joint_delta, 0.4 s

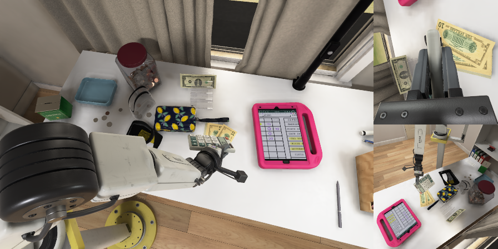R joints 10 49 112 -29 -31 -106, 638 -44 151, 73 12 -67, -51 -56 -65, 13. Camera 471 -151 783, 16 37 -92, 85 -53 -6

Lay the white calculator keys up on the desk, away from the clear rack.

R621604560517214454487
